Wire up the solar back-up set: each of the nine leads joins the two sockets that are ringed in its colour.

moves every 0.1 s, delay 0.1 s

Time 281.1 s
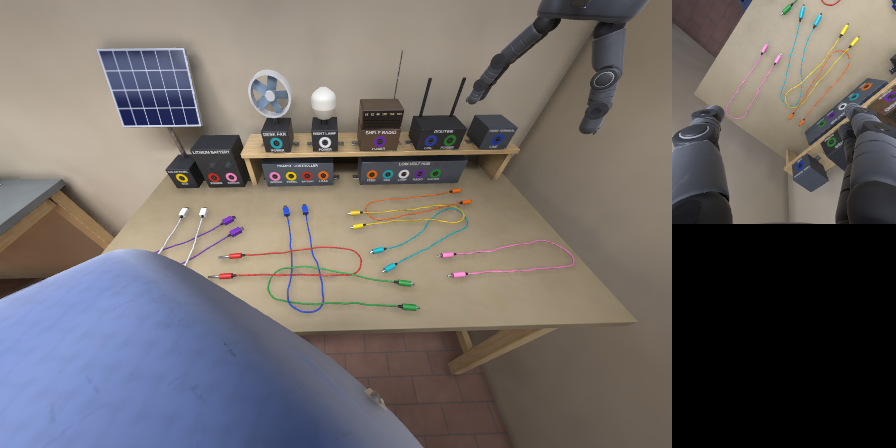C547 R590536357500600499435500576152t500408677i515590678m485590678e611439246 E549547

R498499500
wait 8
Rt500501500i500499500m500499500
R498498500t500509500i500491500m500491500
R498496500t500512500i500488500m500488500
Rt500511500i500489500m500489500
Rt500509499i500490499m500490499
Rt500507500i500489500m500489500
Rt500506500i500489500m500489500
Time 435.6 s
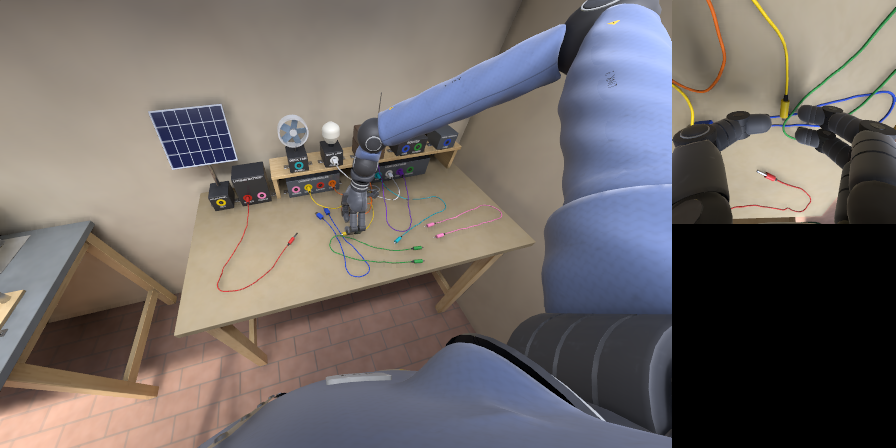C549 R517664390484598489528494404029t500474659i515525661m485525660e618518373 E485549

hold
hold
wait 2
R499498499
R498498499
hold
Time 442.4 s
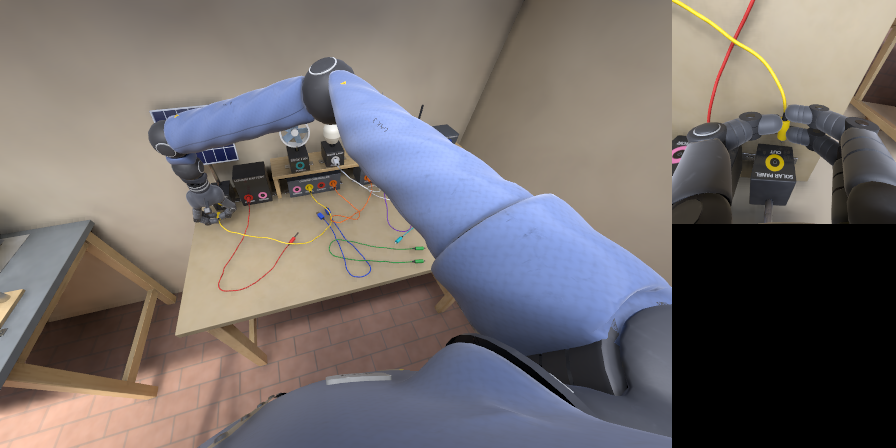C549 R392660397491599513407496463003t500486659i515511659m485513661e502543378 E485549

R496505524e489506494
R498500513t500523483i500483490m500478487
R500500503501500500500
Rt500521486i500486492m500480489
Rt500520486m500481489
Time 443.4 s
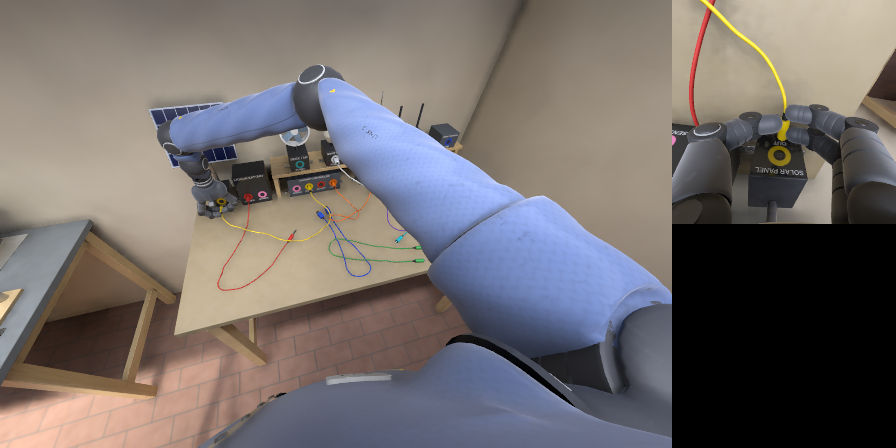C549 R389665409491599514407496463003t500486660i515510660m485513662e498544376 E485549

hold
hold
hold
R496498504497503499500
R492497509495506498500
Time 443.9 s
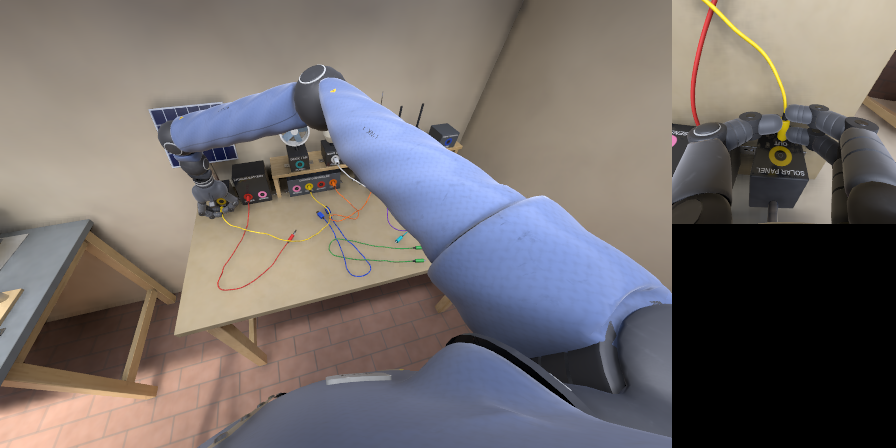C549 R390665409491599514407496463003t500486660i515510660m485513662e499544376 E485549

R492498510496505499500
R495498510
R498498509
R498498506501500500500
R498498505
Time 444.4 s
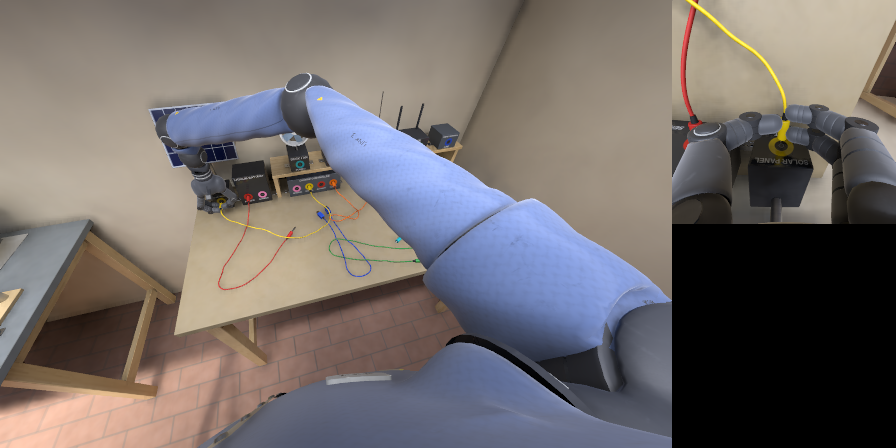C549 R387664415493599508405496469003t500486660i515510660m485513662e492546373 E485549

R498498505
R499499505
R499499507t500523484i500484490m500479487
R498499508t500525481i500482488m500477485
R498499508t500527479i500480487m500475484
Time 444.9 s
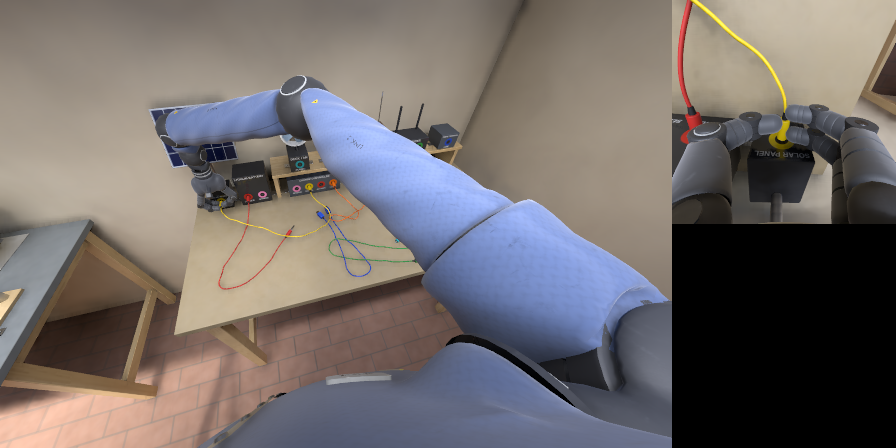C549 R386664418493599509405496469003t500486660i515511660m485513662e489547372 E485549

R498499506
hold
hold
R499499504t500524481i500483488m500478485
R499499503t500512490i500493494m500489492
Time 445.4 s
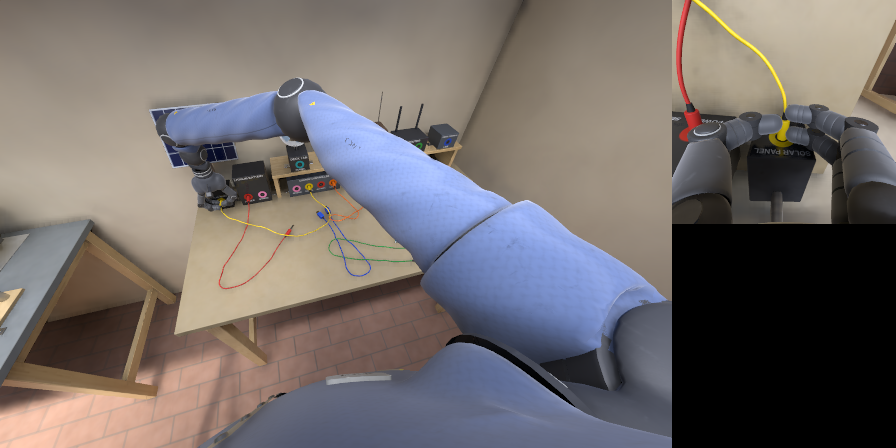C549 R385664419493599509405496469003t500486660i515510660m485513662e488548372 E485549

R499499501t500496498i500506499m500503497
R499499500t500490500i500511500m500508498
R500498499t500490500i500512501m500509499
R501498496i500509502m500508501
Rt500498500i500503501m500503501
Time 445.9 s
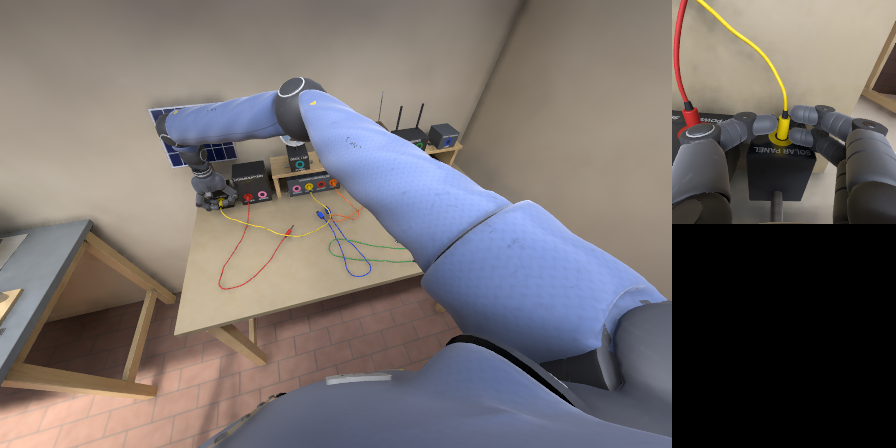C549 R386664419493599509405496469018t500479659i515519659m485519659e489548371 E485549

R501496497
R501489495
R503480489
R506476478500499500500
R510476467500498500500e516482508
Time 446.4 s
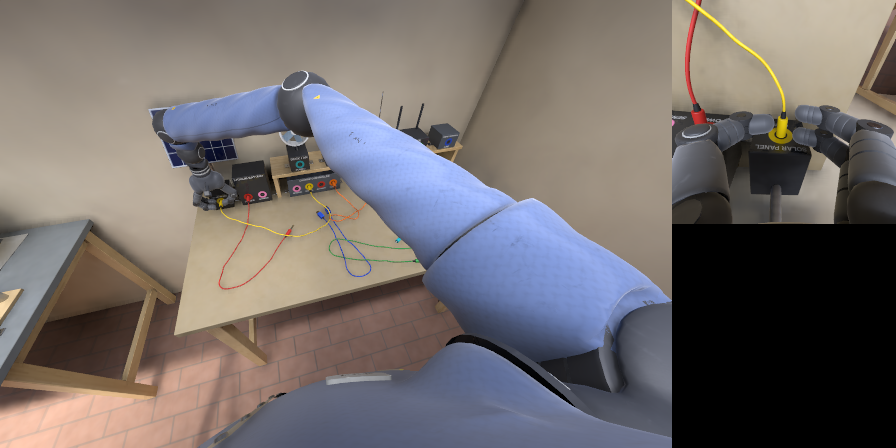C549 R386661417493599509405496469023t500477659i515522660m485522660e492544372 E485549

R517480457499496499500e523480510
R524483453498494499500
R535488456498492499500
R545493463498491499500
R552497470498490499500
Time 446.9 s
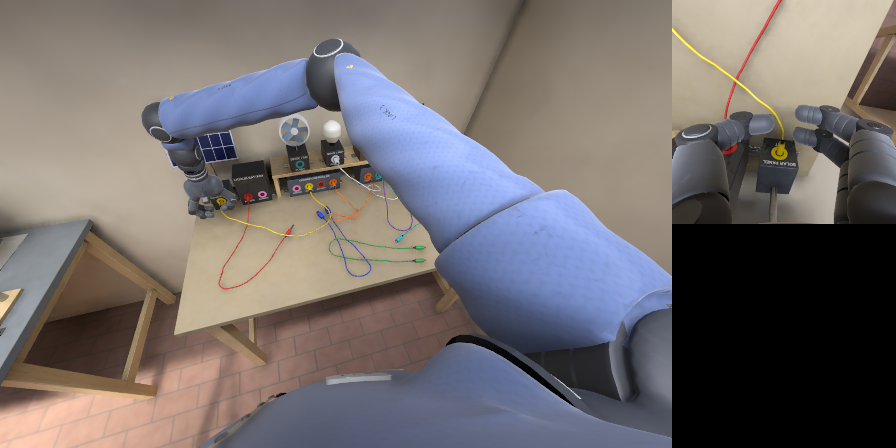C549 R395651397493599509407496462023t500477659i515522660m485522660e508534380 E485549

R556500474498490499500e551495515
R556501476497490499500e552496513
R557501477497489499500e550495510
R556501477497488498500e549497508
R556501477498487498500e548499506
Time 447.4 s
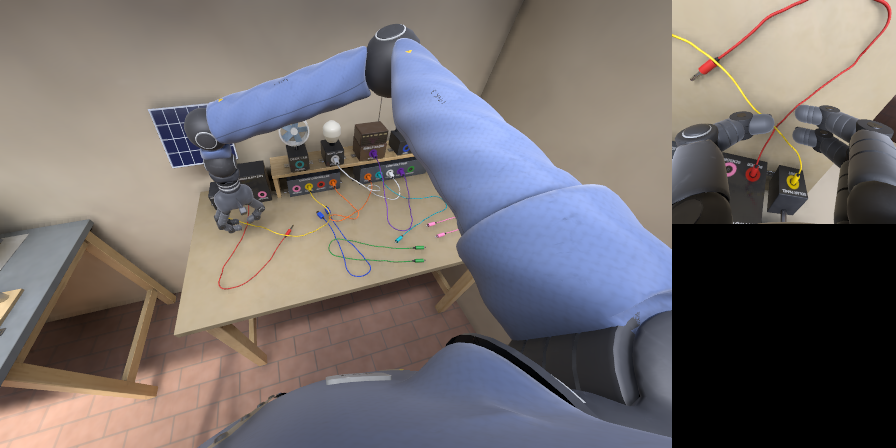C549 R427650380491599505417496444023t500477659i515522660m485522660e536530387 E485549

R557501477498487498500e548499504
R557501477498488498500e548498502
R556501478498488498500e547498500
R557501477498488498500e548498498
R556501477498488498500
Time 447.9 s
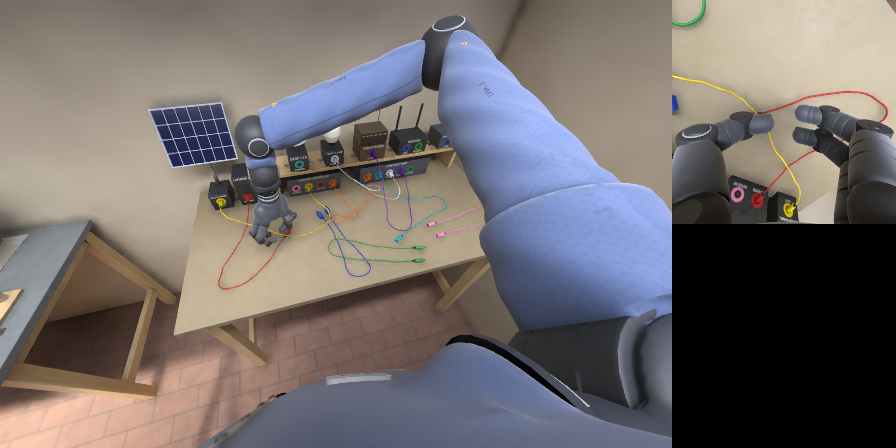C549 R455650369492600501431496428023t500477659i515522660m485522660e563528389 E485549

R556501477498488498500
R556501477498488497500
R557501477498489497500e547498491
R557501477498490498500e550498488
R555501477499491498500
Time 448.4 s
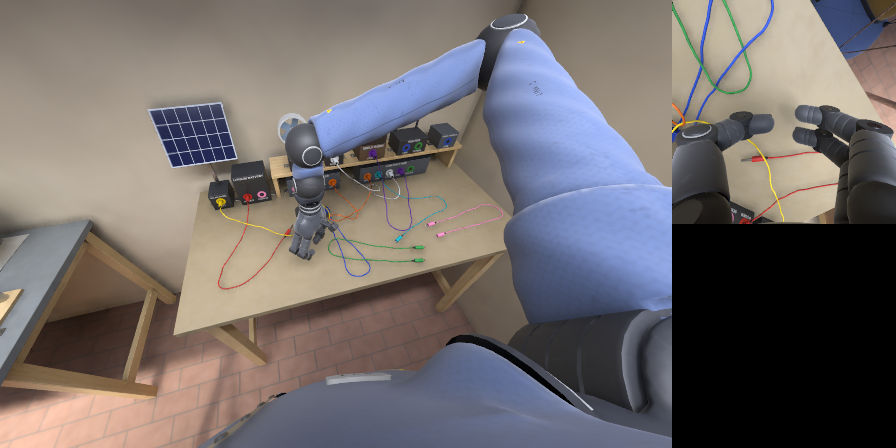C549 R489651356495600498450496413023t500477659i515522660m485522660e589527385 E485549

R554505478499492498500
R550509480499492498500
R540517484499494498500e537514488
R528522488499496499500e524518491
R514524493e512519496
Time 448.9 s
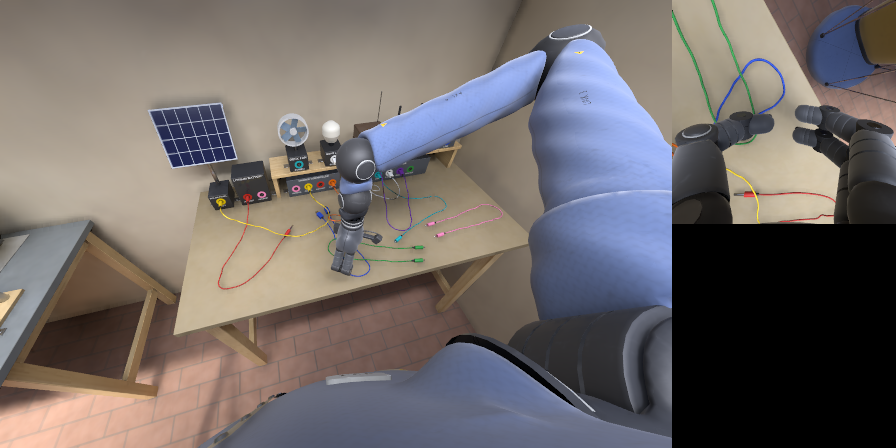C549 R514654346497600496463495407023t500477659i515522660m485522660e613530378 E485549

R503520497500499499500
R499512499
hold
hold
hold
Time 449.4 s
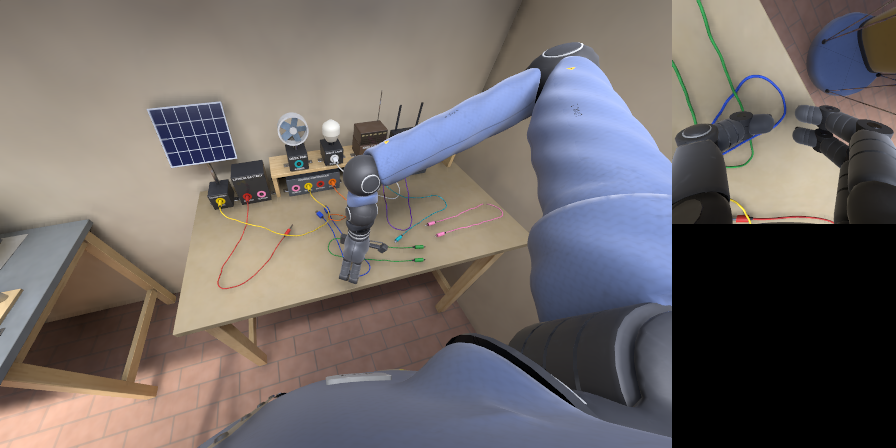C549 R520664344498600495466495406023t500477659i515522660m485522660e615536378 E485549

hold
hold
R498498499
hold
hold
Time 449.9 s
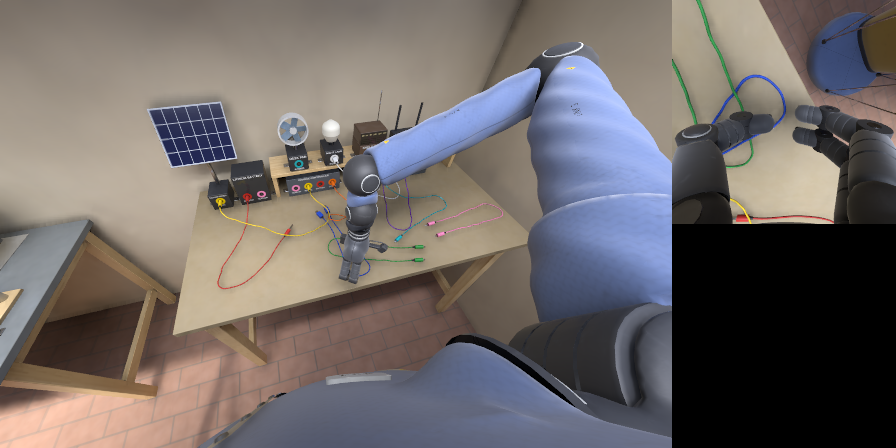C549 R519663344498600495465495406023t500477659i515522660m485522660e615536378 E485549

hold
R499506498500496500500t500505500i500495500m500495500
R500512497500493500500
R500516497t500502500i500499500m500499500
R499515497t500506497i500496498m500496498
R500514497t500501500i500498500m500498500
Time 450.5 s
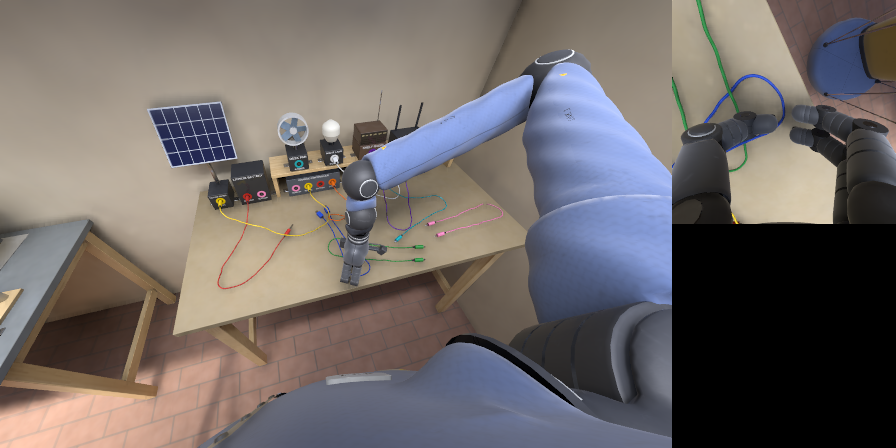C549 R519668343499600495471495404015t500481659i515518660m485518660e614539379 E485549

R500512499t500503498i500496498m500495498
R500509500t500507496i500492497m500492497
R500505499t500499501i500500501m500501501
R499502498t500497503i500502502
Rt500494505i500505503
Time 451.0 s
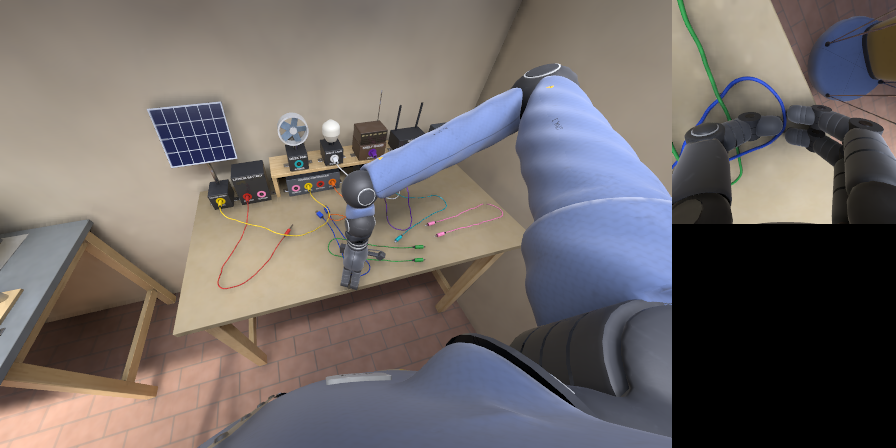C549 R519674343498600495471495404003t500487655i515512657m485512657e613545380 E485549

Rt500493505i500505503m500505503
Rt500493505i500505503m500505503
Rt500500504i500499502m500499502
R499500499t500502502i500497501m500497501
R499498498t500503502i500496501m500496501
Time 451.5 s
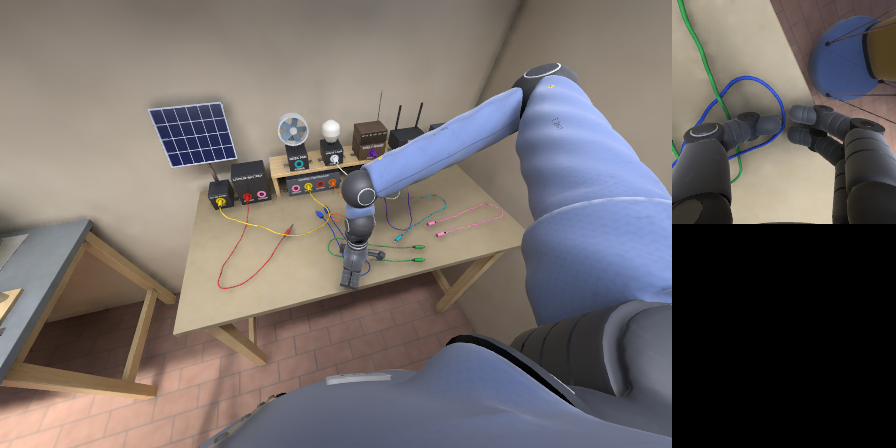C549 R519673343498600495471495404007t500485657i515515660m485515660e613544380 E485549

R499499498t500504501i500495500m500495500
Ri500495500m500495500
Rt500503501i500495500m500495500
Rt500499500i500499499m500499499
Rt500502499i500497499m500497499
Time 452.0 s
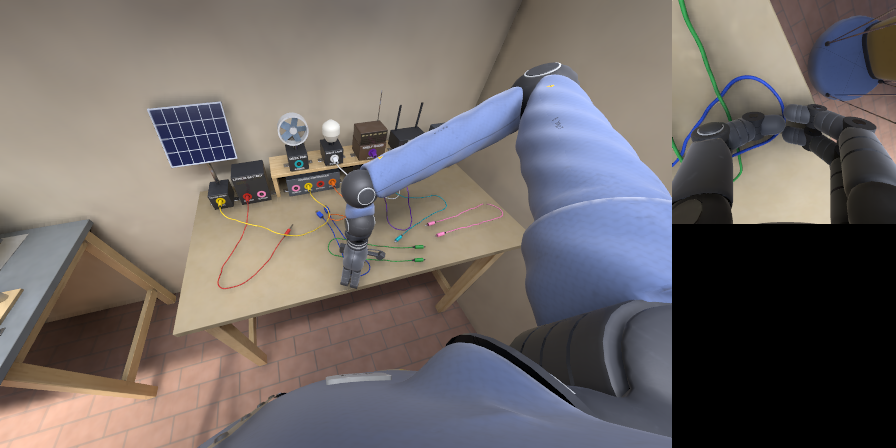C549 R519673343498600495471495404000t500490658i515508660m485508660e613544380 E485549

Rt500504497i500496497m500496497
Rt500506497i500495498m500495498
hold
R499498499
hold
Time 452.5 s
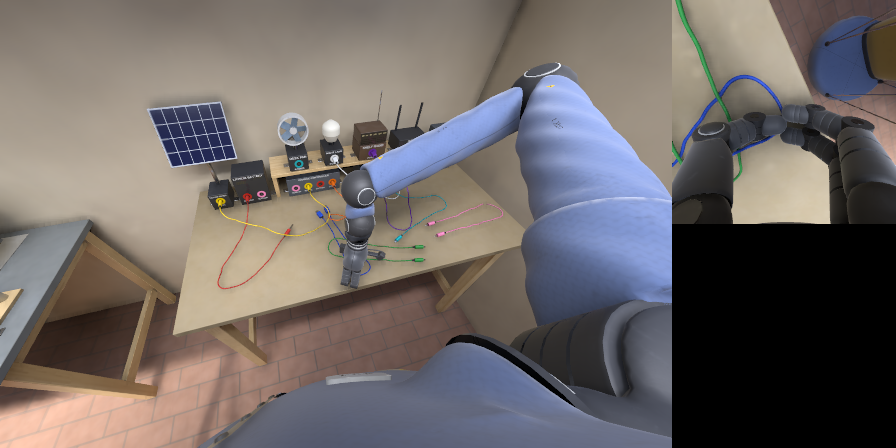C549 R519673343498600495471495404000t500491657i515507659m485506659e613544380 E485549

hold
R500491499i500496498m500496498
R500482499
R499472498
R498465498e507473496
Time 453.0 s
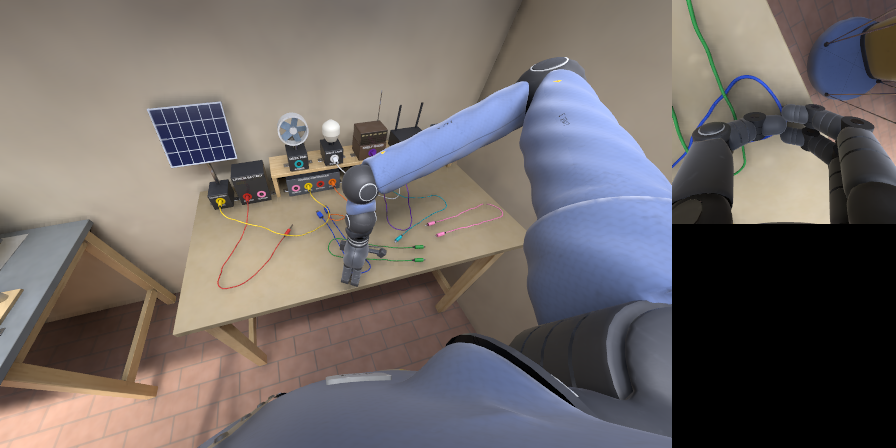C549 R519668343498600495471495404000t500492658i515506659m485506659e614542379 E485549

R498459498
R499456499
R499456499
R499456499e511469489
R499455498e511469488
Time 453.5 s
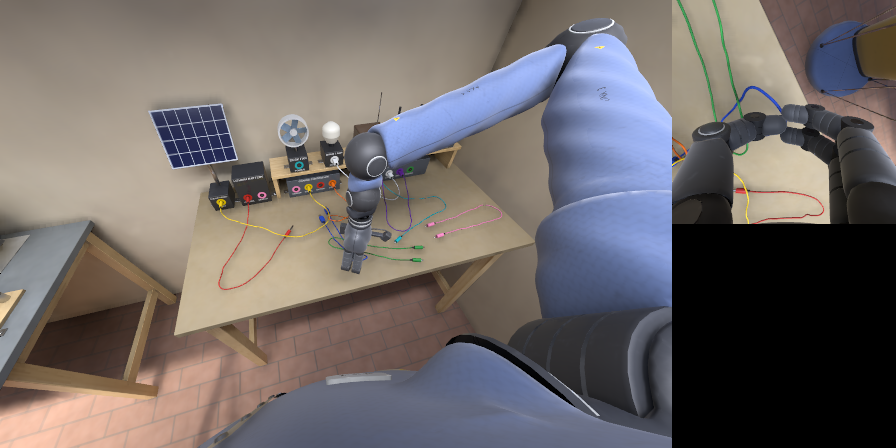C549 R519647343498600495471495404000t500492657i515506659m485506659e617527376 E485549

R499455498e512470487
R499455499e512471486
R499455499e512471485
R498456499e512474486
R497455500e511476486
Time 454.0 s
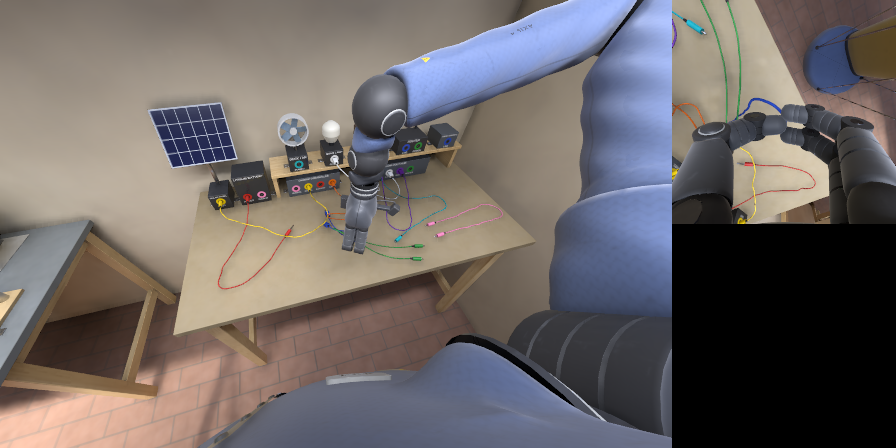C549 R519622343498600496471495404000t500492657i515506659m485506659e621508369 E485549

R496455501e510474485
R496456502e509476485
R495456503e508477485
R493457505e506479487
R491457506e503479488
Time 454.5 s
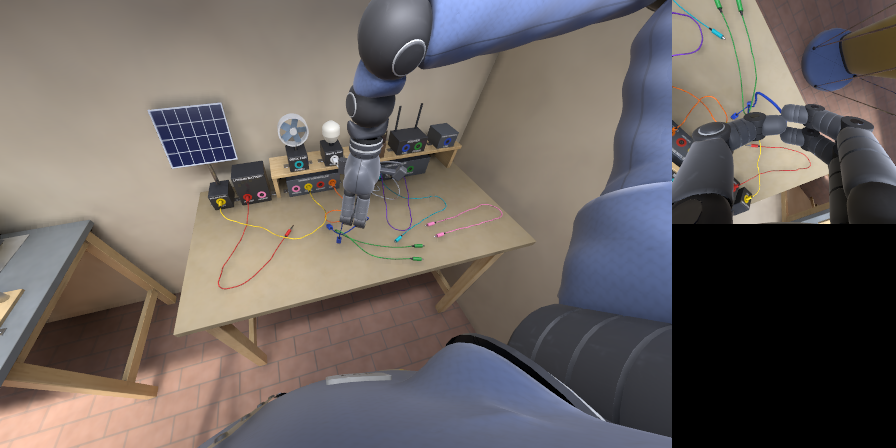C549 R518599345498600495471495404000t500492657i515506659m485506659e624494361 E485549

R491457507e501480489
R490458508500500500500e500481489
R489458508e499479488
R490460508e497470482
R491462508e496461474
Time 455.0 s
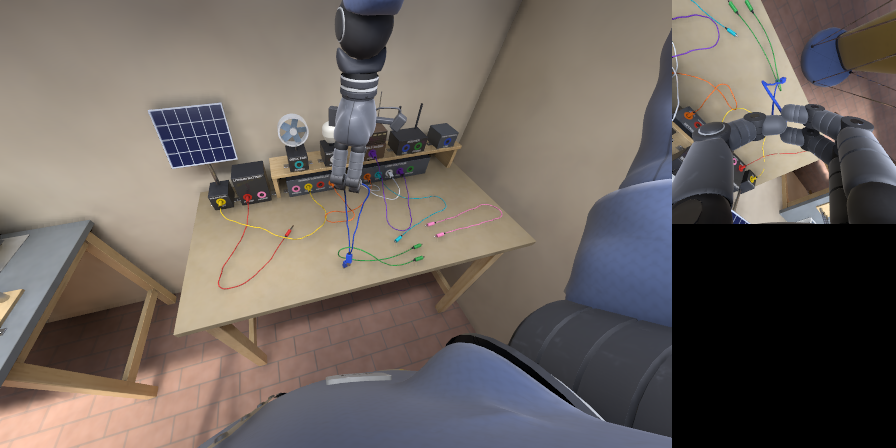C549 R513576350498600495471495404000t500492657i515506659m485506660e623481355 E485549

R492469505e496464474
R494476503e497472478
R497487502e500486488
Re502497496
hold
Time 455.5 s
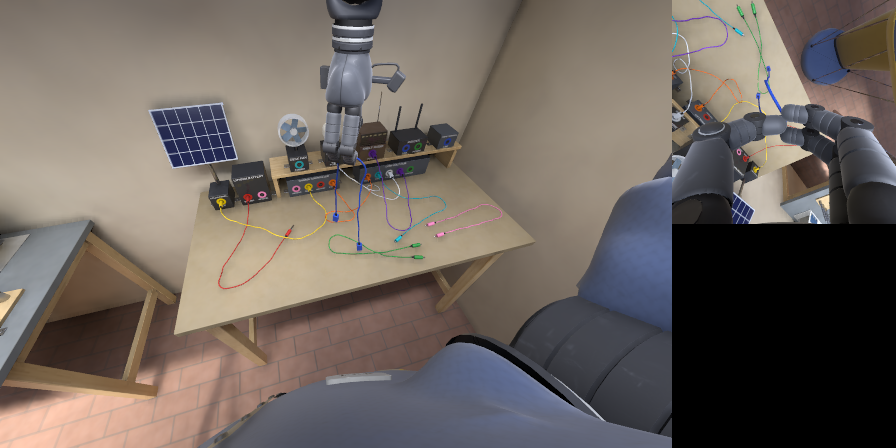C549 R510564353499600495471495404000t500492657i515506659m485506660e620464344 E485549

hold
hold
hold
R498498497
R498499497
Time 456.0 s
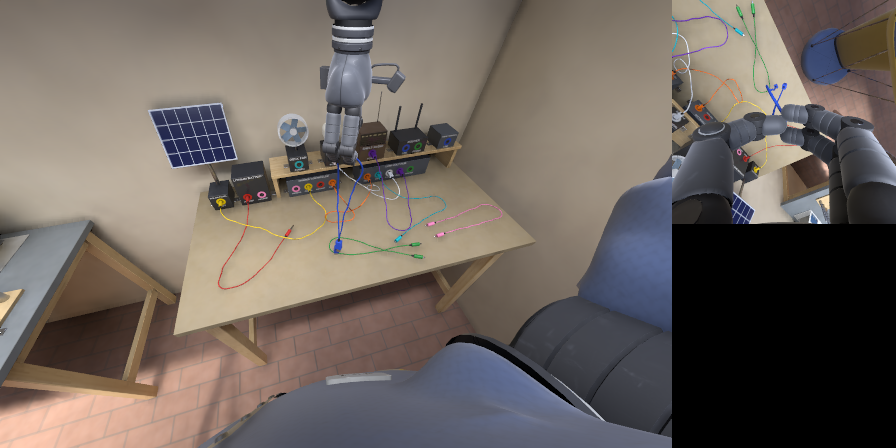C549 R510564353498600495471495404000t500492657i515506659m485506660e620464343 E485549

hold
hold
hold
hold
hold
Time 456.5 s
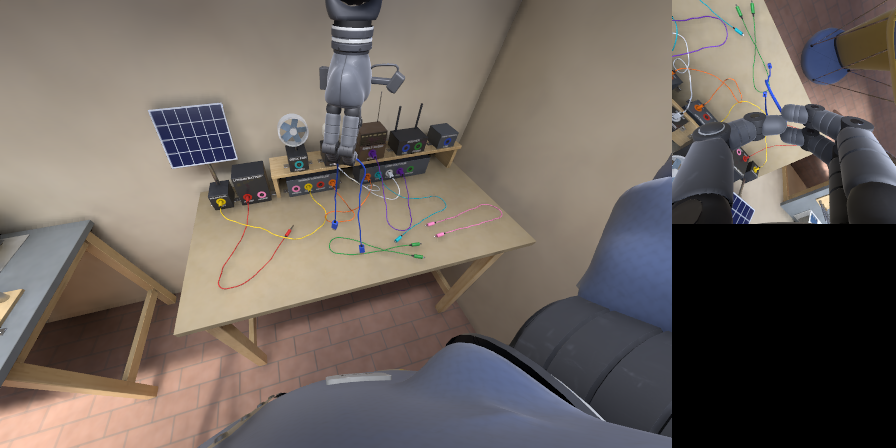C549 R510564353498600495471495404000t500492657i515506659m485506660e620464343 E485549

hold
hold
hold
hold
hold
